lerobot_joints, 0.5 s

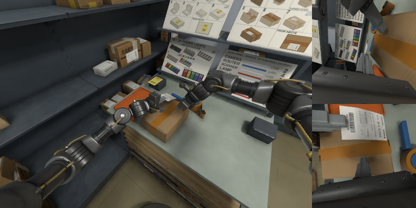R joints 83 29 -97 82 -49 -4 87, 652 -131 147, 29 41 -87, 81 -58 0, 0. L joints 40 11 -46 87 -18 -33 -49, 682 -43 193, 72 -62 -33, -25 22 -94, 0. Torso joints 819. Base. Head 0 45. Camera 132 0 698, 71 0 -71, 0 -100 0
{"right_j1.pos": 83.1, "right_j2.pos": 28.8, "right_j3.pos": -96.7, "right_j4.pos": 82.2, "right_j5.pos": -49.2, "right_j6.pos": -3.6, "right_j7.pos": 86.6, "right_grip.pos": 0, "left_j1.pos": 39.8, "left_j2.pos": 10.7, "left_j3.pos": -46.3, "left_j4.pos": 86.8, "left_j5.pos": -18.3, "left_j6.pos": -32.7, "left_j7.pos": -48.7, "left_grip.pos": 0, "t1.pos": 819.1, "forward.pos": 0.0, "left.pos": 0.0, "turn_left.pos": 0.0, "pan.pos": 0.1, "tilt.pos": 45.0}

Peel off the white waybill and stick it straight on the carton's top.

{"right_j1.pos": 83.1, "right_j2.pos": 28.8, "right_j3.pos": -96.6, "right_j4.pos": 82.2, "right_j5.pos": -49.2, "right_j6.pos": -3.6, "right_j7.pos": 86.6, "right_grip.pos": 0, "left_j1.pos": 35.2, "left_j2.pos": 14.5, "left_j3.pos": -46.8, "left_j4.pos": 90.2, "left_j5.pos": -17.9, "left_j6.pos": -33.0, "left_j7.pos": -48.8, "left_grip.pos": 0, "t1.pos": 819.1, "forward.pos": 0.1, "left.pos": 0.0, "turn_left.pos": 0.0, "pan.pos": 0.1, "tilt.pos": 45.0}
